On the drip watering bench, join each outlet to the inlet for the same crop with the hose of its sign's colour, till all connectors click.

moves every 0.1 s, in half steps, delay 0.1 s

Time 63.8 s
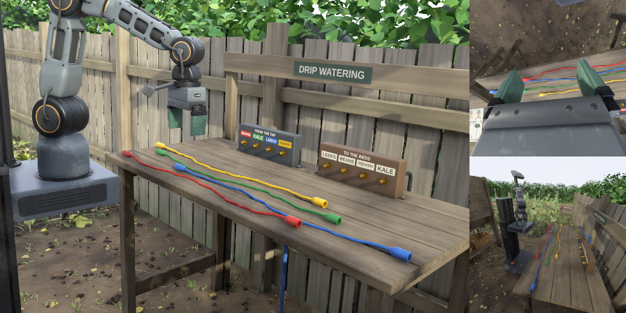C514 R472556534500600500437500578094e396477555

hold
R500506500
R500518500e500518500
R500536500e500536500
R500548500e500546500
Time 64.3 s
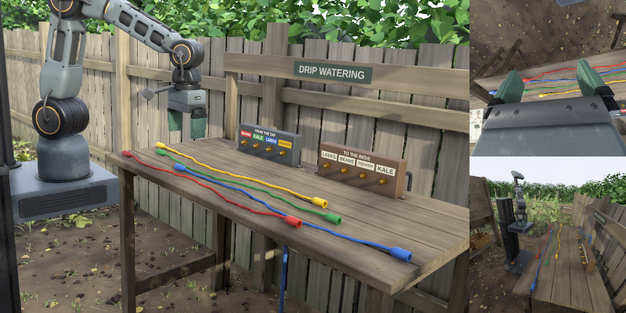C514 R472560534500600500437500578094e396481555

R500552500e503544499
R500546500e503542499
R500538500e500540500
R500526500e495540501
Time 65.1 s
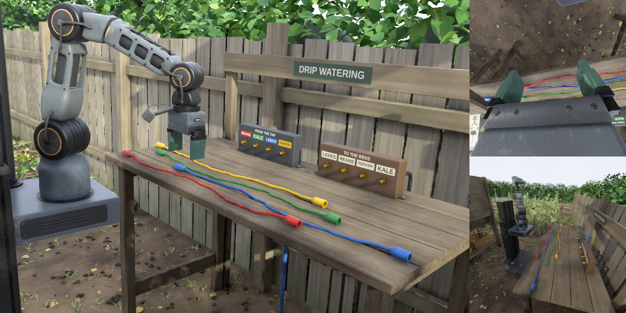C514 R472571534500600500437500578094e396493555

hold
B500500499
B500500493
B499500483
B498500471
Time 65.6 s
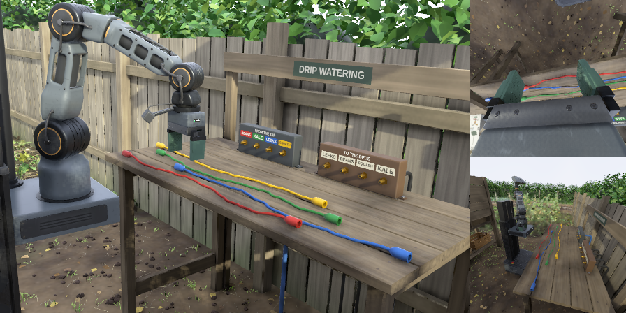C514 R471571532500600500439500579094e396493555

B497500460
B496500451
R499500497 B496500442
B495500435
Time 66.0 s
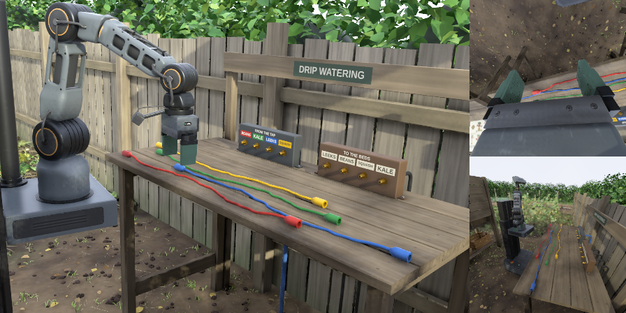C514 R467571517500600500450500587094e395493550

B495500428
B495500423
B495500419
B494500417
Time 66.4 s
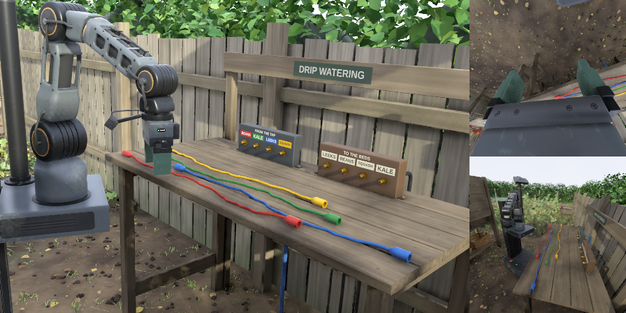C514 R456571496500600500470500595094e393493544

B494500417
B494500417
B494500419
B494500422
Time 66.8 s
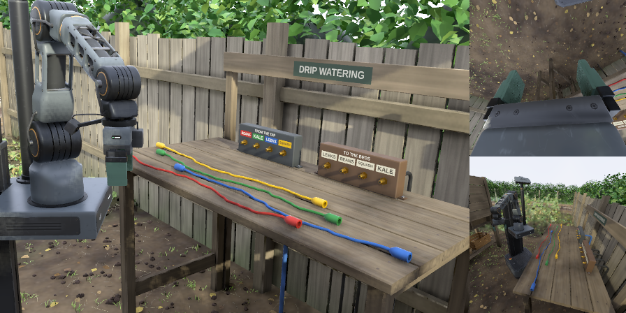C514 R438571476500600500493500600094e389493538

B495500428
B495500435
B496500443
B496500452
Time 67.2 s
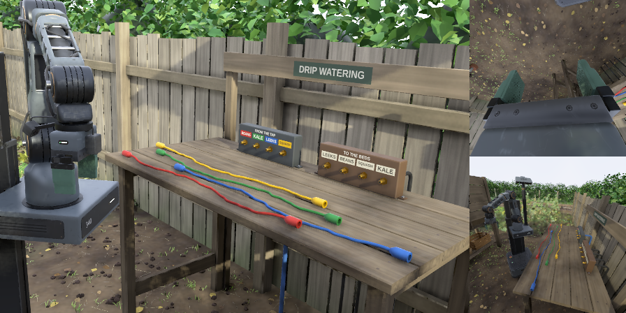C514 R421571463500600500513500599094e384493533

R502500501 B497500461
B498500472
B499500483
R502500501 B501500494
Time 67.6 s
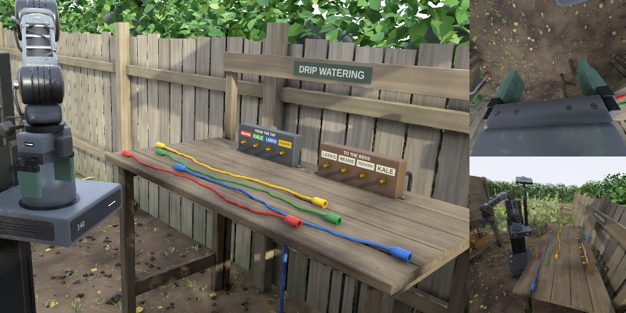C514 R413571459500600500522500598094e382493532

R502500501 B509500500
B523500503
B539500505
B551500507
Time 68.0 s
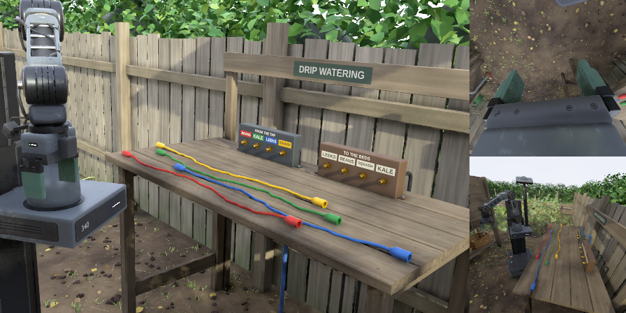C514 R421571457500600499522500598094e391493530

B557501508
B558501507
B554501505
B545500502
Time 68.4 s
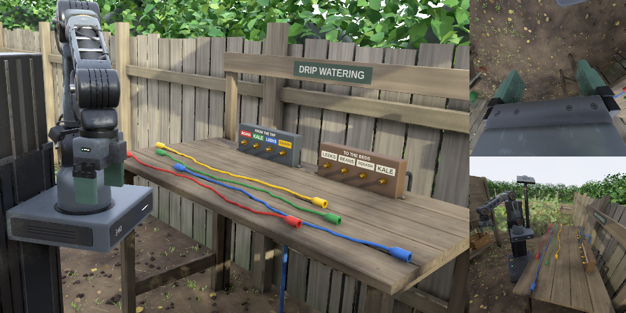C514 R446571453500600500520500598094e414493525

B532500502
B517500501
B506500504
B503500511
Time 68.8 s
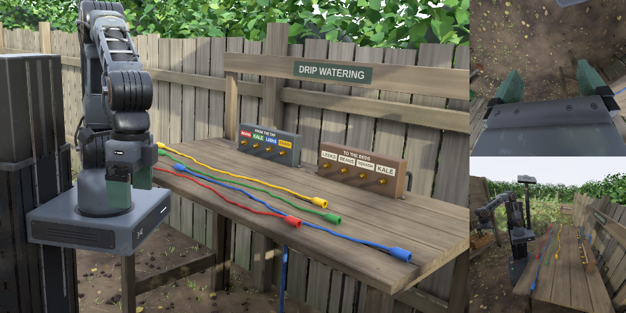C514 R456571452500600500519500598094e423493524

B505500522
B508501533
R502500501 B511501543
B514501552
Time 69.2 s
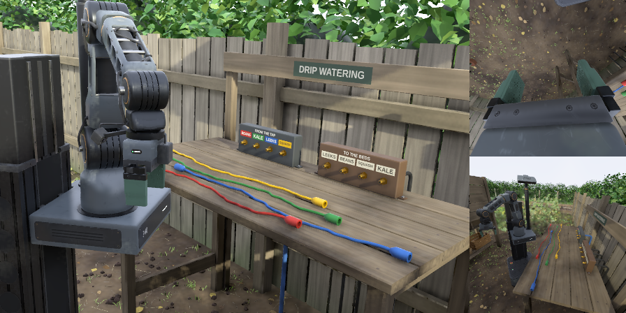C514 R466571456500600500510500599094e427493525

B516501559
R502500501 B518501567
B520502573
B521502578
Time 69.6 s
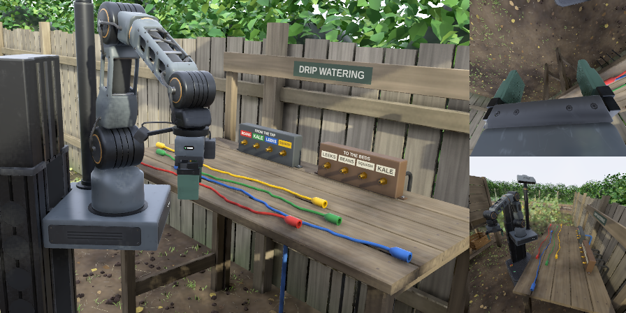C514 R488571469500600500491500600094e437493529

B522502580
B522502581
B522502582
B522502581
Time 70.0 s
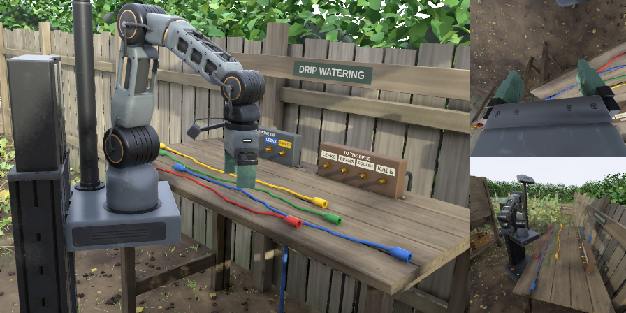C514 R512571491500600500468500595094e447493537

B522502579
B521502575
B519502570
B517502563
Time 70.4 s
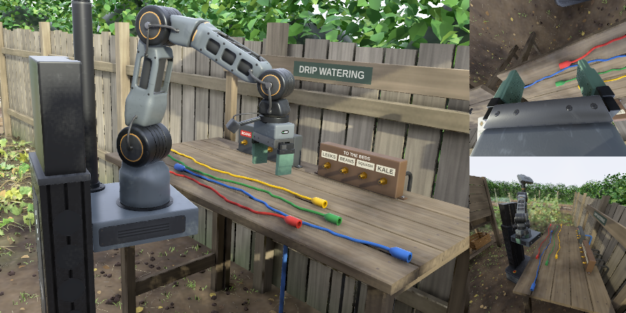C514 R528571516500600500448500585094e456493546

B515501556
B513501548
B511501539
B508501530
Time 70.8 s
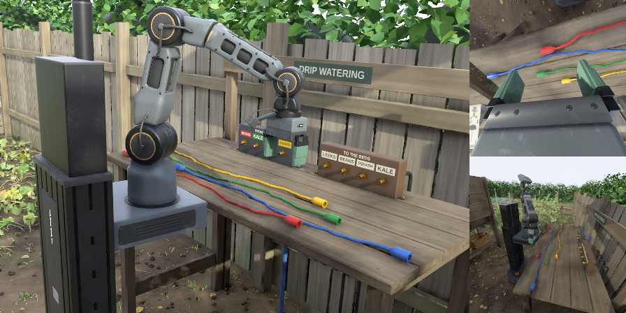C514 R536571534500600500436500577094e460493553

B505501519
R499500497 B502501509
hold
hold
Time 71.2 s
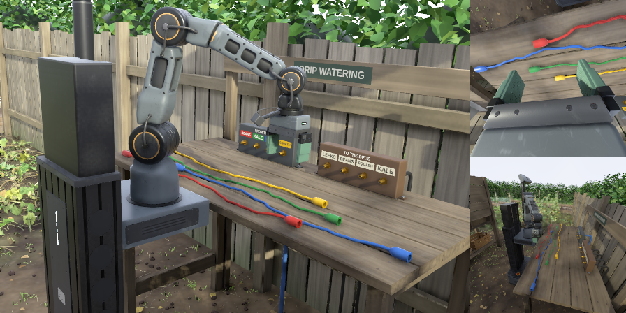C514 R538571538500600500433500575094e460493555

hold
hold
R505506507503508499460 B500500500
R510512515505516496460
R516520523507524492460
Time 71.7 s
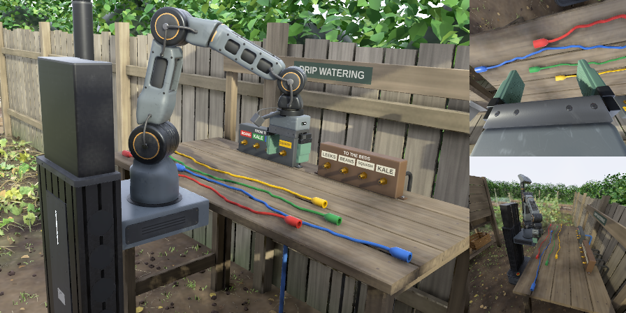C514 R538572538501600501436500577094e461493555

R521524528506530490500
R523526532507534488500
R523526532507536488460
R523526532507536488466
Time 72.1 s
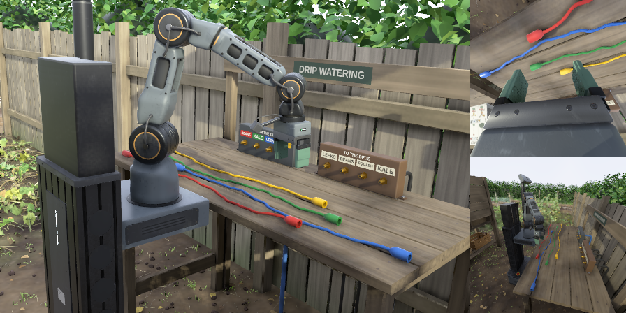C514 R543577544509599505455500589071e463493555

R524526530505536487500
R524526530504534486500
R522526529504534486500
R522526529502534485500
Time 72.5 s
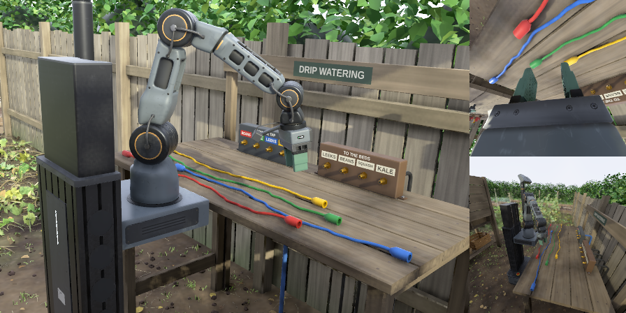C514 R548583551520598504479500598041e465494556

R522526529501536487500
R523526527501536487500
R523526527499534486500
R523526527499534486500
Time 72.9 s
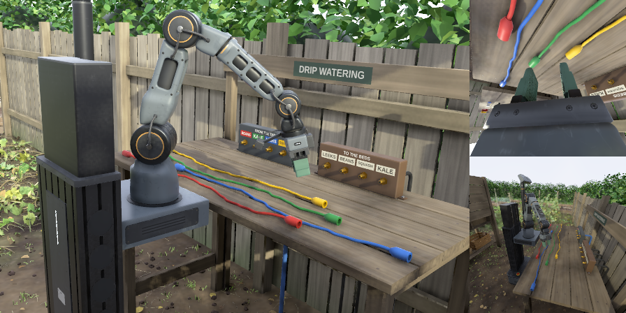C514 R553588557530595499505500600041e468494558

R522526529498536487500
R522528529498536487500
R522526529497536489500
R521526528498536492500
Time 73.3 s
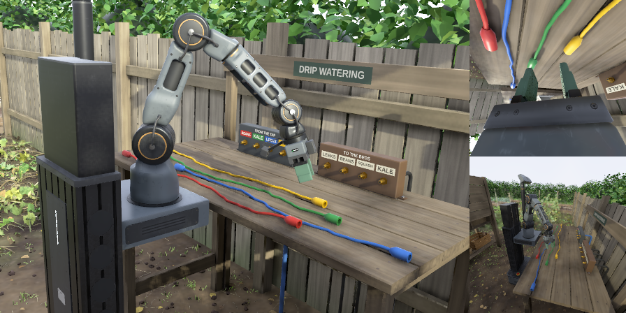C514 R557594563537592488530500596041e474496561

R522528529499538495500
R520530530499538497500
R520530530499538497500
R520528530500538500500
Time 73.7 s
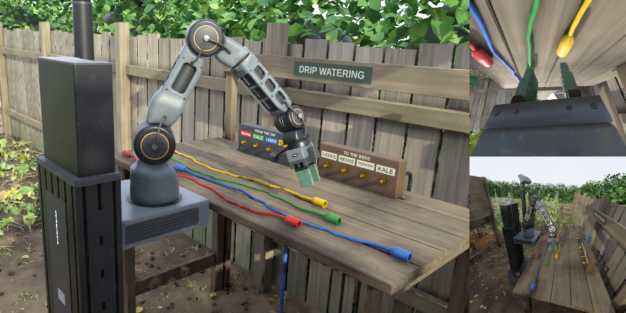C514 R562600569535591477554500584041e483501567

R521528528500538500500
R516522523500530500500
R511516518500522500500
R504508509
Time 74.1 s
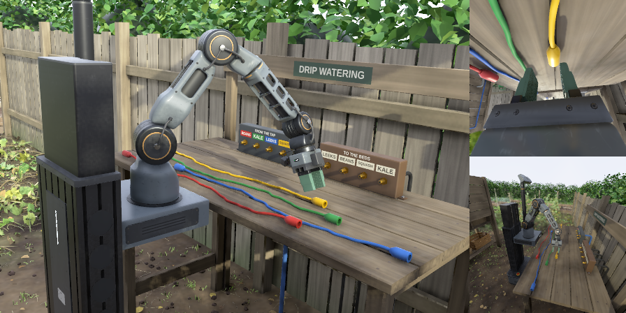C514 R566605574529591469572500569041e490506571

hold
hold
hold
R510510499500502500500
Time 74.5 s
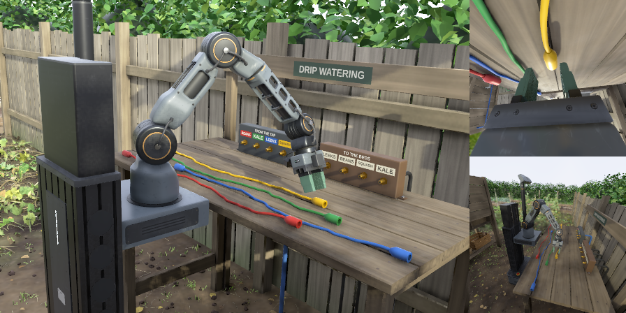C514 R566606575528591468574500567041e491506572

R516522496
R519532495
R515534495
R509530496
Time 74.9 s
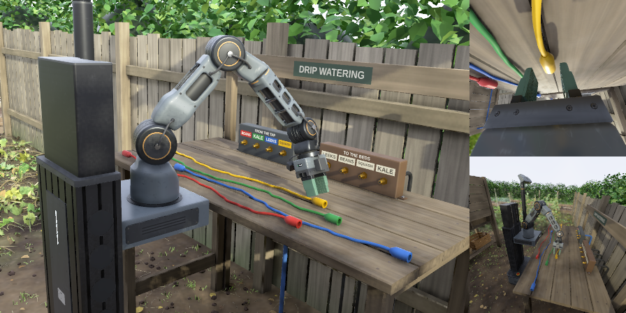C514 R569611574528591468575500566041e496510572

R504526498500500500460
R501516498
R500508500
hold
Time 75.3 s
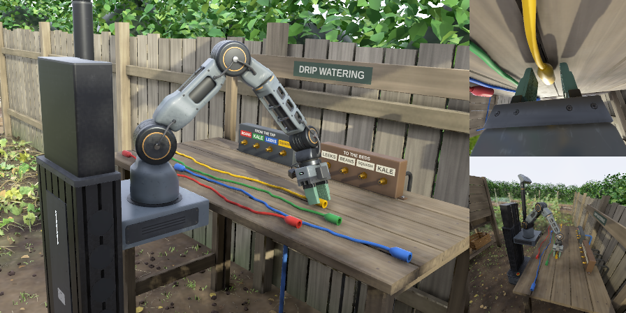C514 R570615574528591468575500566041e498512573

hold
R500500500
hold
hold
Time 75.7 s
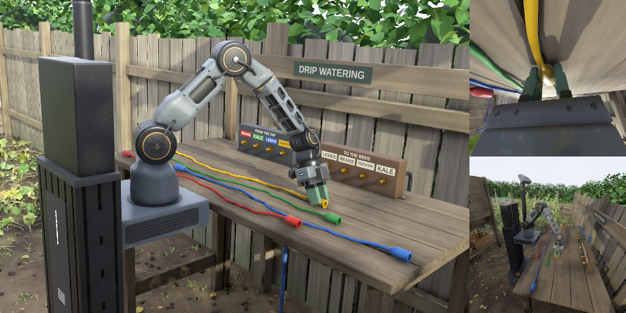C514 R570615574528591468575500566024e498512573

hold
R500474500
R503448502500496500500
R508432509501484498500
R516436516500472500500
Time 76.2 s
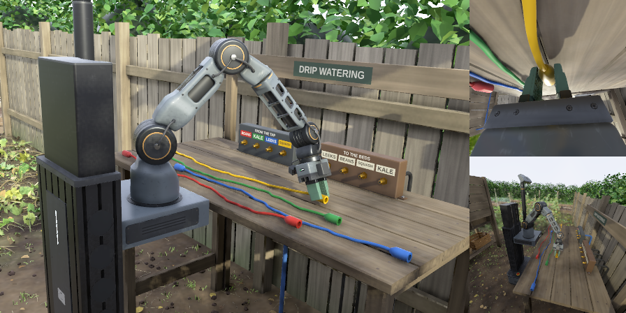C514 R570608574529591469574500568024e494508571

R520458521500464500500
R522482522500462500500
R522496522500460500500
R523498525500460500500
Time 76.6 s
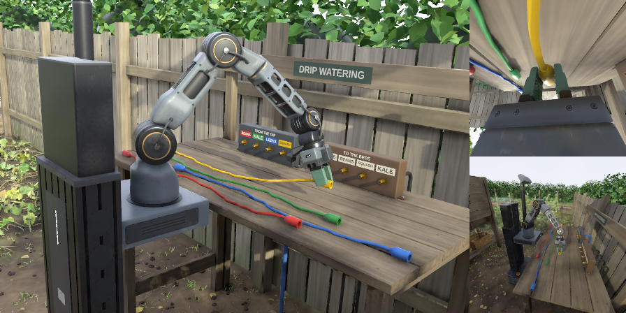C514 R574601578535591477554500584024e491507571

R521498524501460498500
R521498524501460498500
R519496523500460500500
R521496524500460500500
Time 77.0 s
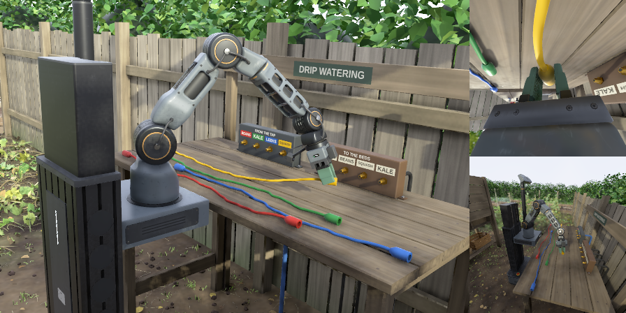C514 R579600584541590488527500596024e492507571

R521498524500460500500
R519498523500460500500
R519496523500460500500
R519498523500460500500
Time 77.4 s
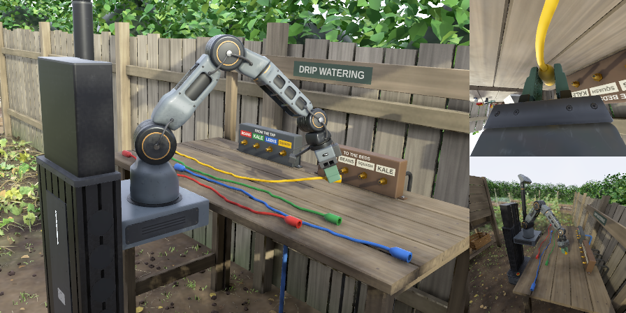C514 R583600589542591500499500600024e494509570

R521498524500460500500
R518498524500460500500
R518496524500460500500
R519496523500458500500
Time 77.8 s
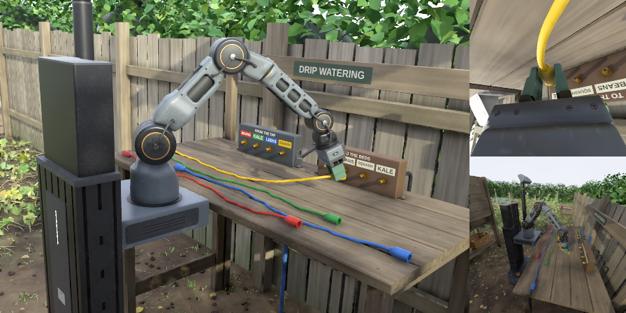C514 R587599594540591512470500595024e498511570

R519498523500458500500
R517502522500460500500
R522512526501462498500
R526526531500466500500
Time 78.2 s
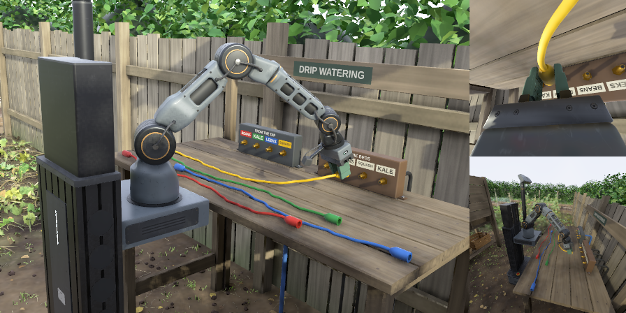C514 R591599599535591523444500583024e502515570

R525540528500478500500
R522544522500490500500
R512528511
R504510505
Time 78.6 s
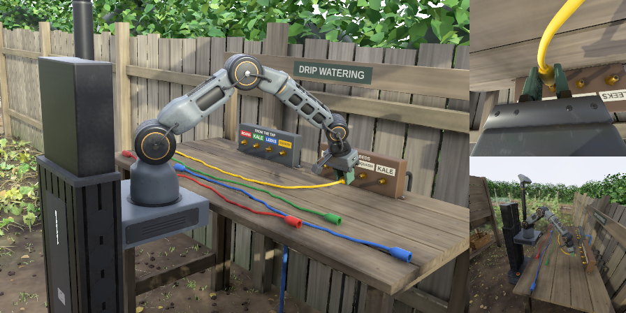C514 R596607604531591528433500574024e508523572

hold
hold
R514494508
R525490517
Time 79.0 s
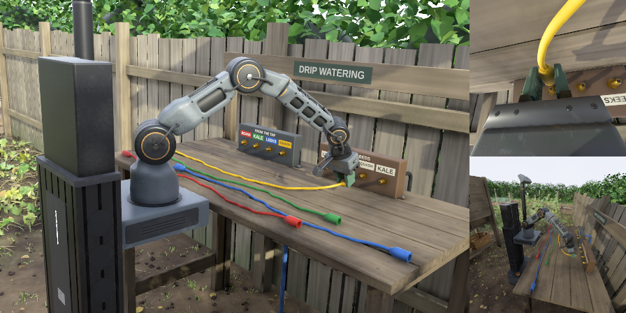C514 R596608604531591528433500574024e509524573

R533492524
R533496524
R526496522
R520498521
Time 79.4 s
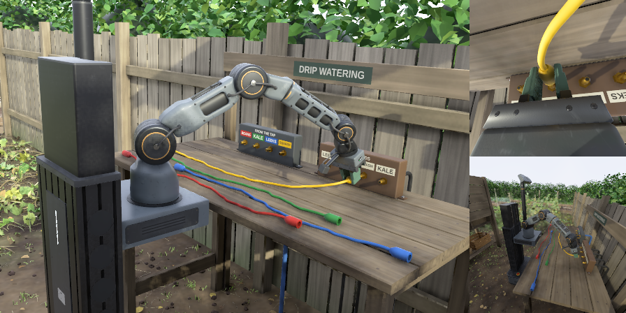C514 R603606609531591528433500575024e512530575

R518500517
R517502514
R517500514
R514500512
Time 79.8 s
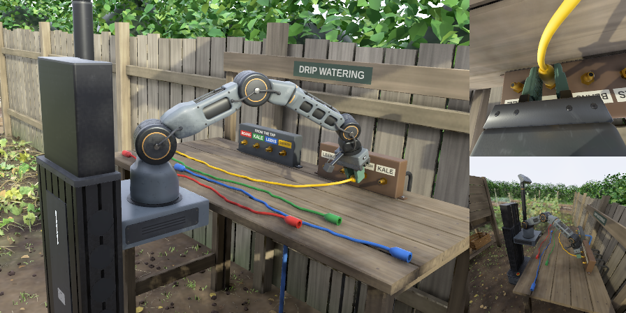C514 R606606612531591528433500575024e514534577

R508502509
R506500506501498498500
hold
hold
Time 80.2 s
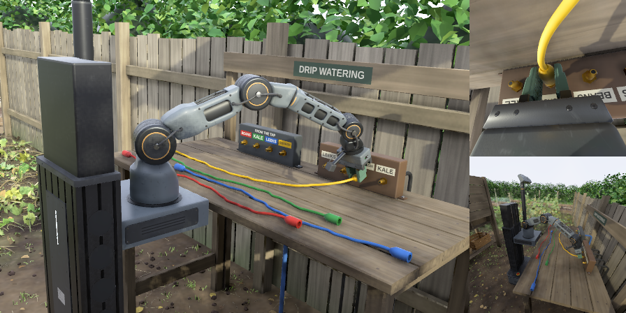C514 R607606613531591528433500574024e515535577

R514500512
R523500520
R528500523
R528500523
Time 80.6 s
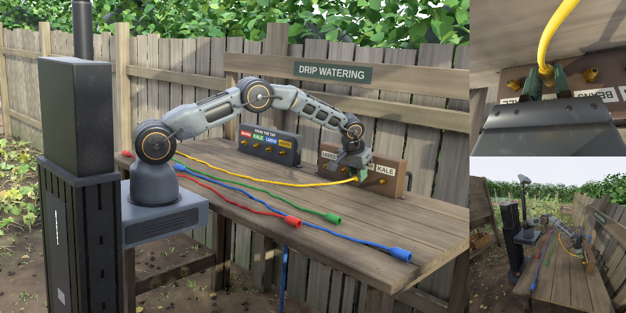C514 R609606614530591528433500574024e517539578

R530500524
R522500517
R515500511
R509500505
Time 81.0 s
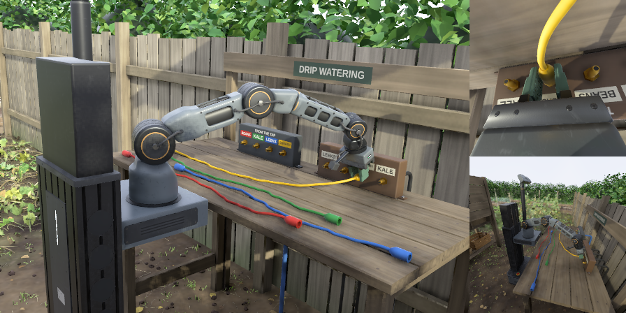C514 R610606615529592527433499574024e517541578

R502500501
R498500499
R498500499
hold
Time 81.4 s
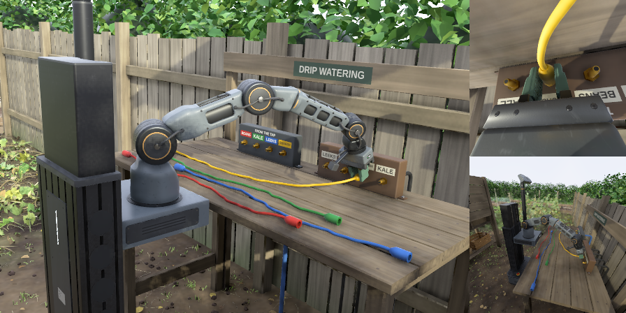C514 R610606615531591528433500574024e516538578

hold
R498500499503500499511
hold
hold
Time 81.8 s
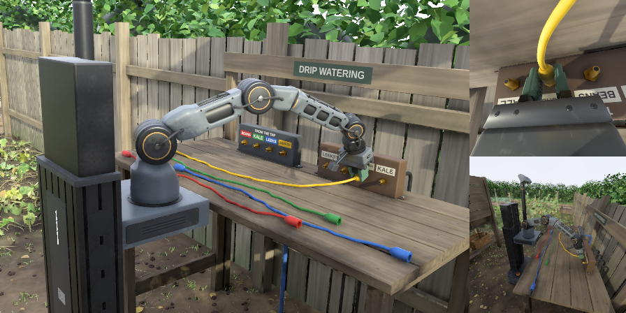C514 R610606615531591528433500574024e516538578

R498498499500500500500
R498498499
hold
R495488497500500500506
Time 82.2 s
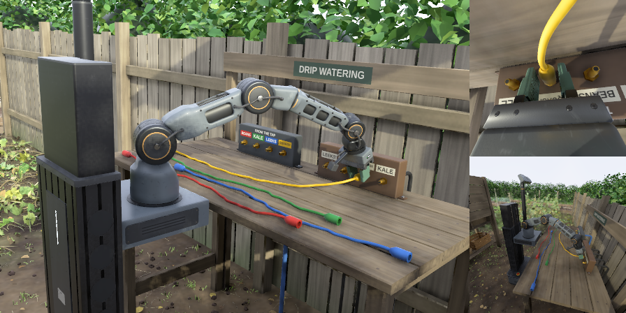C514 R609606615531591528433500574035e516538578

R486466492
R463450500500494500500
R434446517500486500500
R413460538500480500500
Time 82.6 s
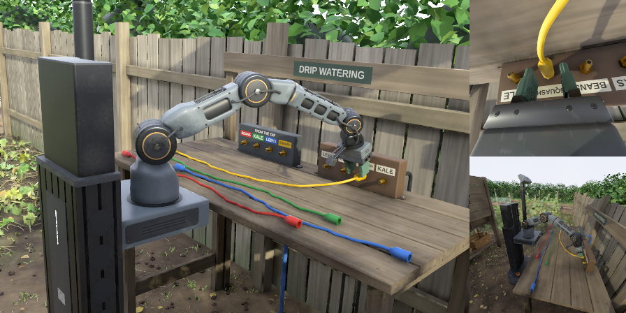C514 R604598614530591529431500572041e510527577

R404482553500476500500
R402498561500474500500
R402502566500474500500
R401502563499474502500
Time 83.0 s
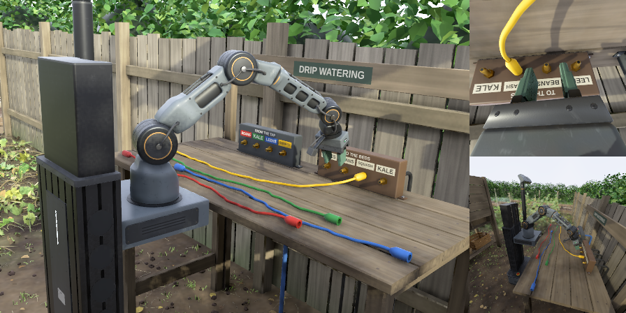C514 R584595626526590534420501559041e499515580

R401502563499474502500
R403502564502474501500
R403502564502474501500
R403502564499474502500
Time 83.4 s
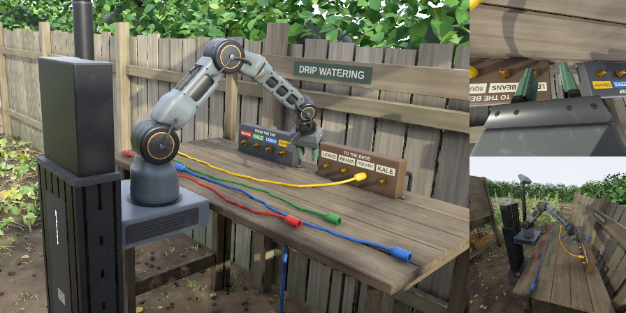C514 R563595639519590538410500543041e490509583

R403502564499472502500
R403502564500472500500
R403502564502474501500
R401504563502474501500
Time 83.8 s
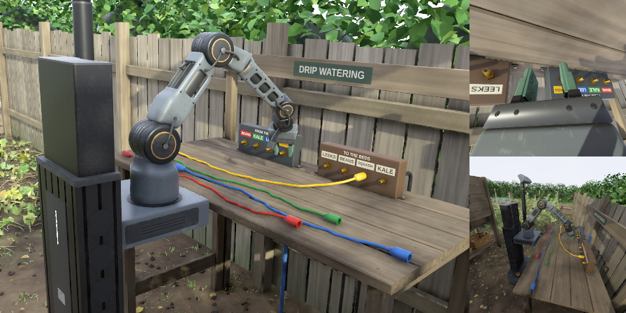C514 R543596652511591541403501525041e482506587

R403502564500474500500
R403502564500474500500
R403502564499474502500
R402502561499474502500
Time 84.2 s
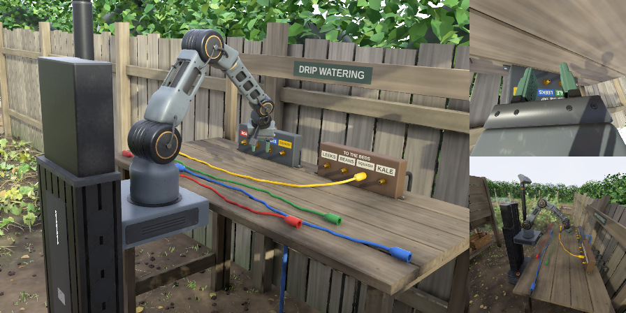C514 R522597666503591542400500506041e475505592

R402502561502474501500
R403502564502474501500
R403504564500474500500
R403504564500472500500
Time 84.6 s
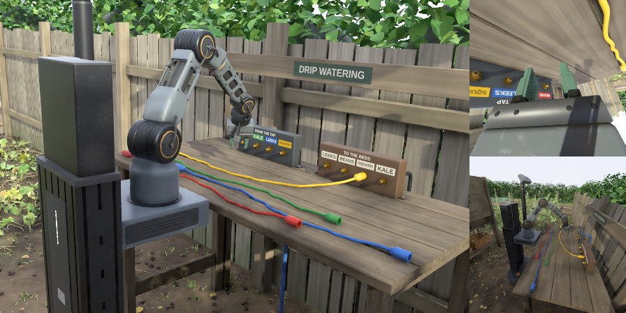C514 R502597679495591542401500488041e469506598

R402502561502474501500
R402502561502474501500
R402502561499474502500
R403502564499474502500
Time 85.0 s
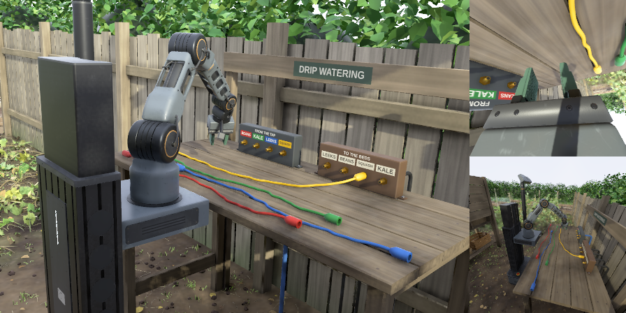C514 R481598692487591540405500469041e463509605

R404502562502474501500
R404506562502474501500
R402510561500474500500
R404516562500474500500
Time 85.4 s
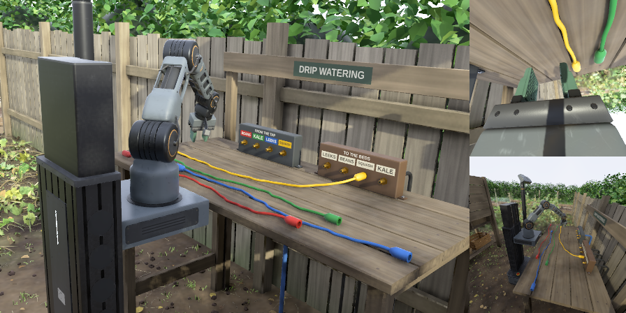C514 R460599705479591537413500451041e457516614

R406520559502474501500
R417522551502476501500
R435520541502482501500
R460514525500488500500
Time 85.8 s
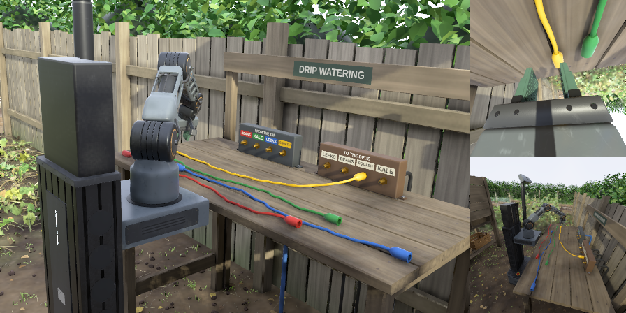C514 R442603717473591532423500437041e450527623

R484506512
hold
hold
hold
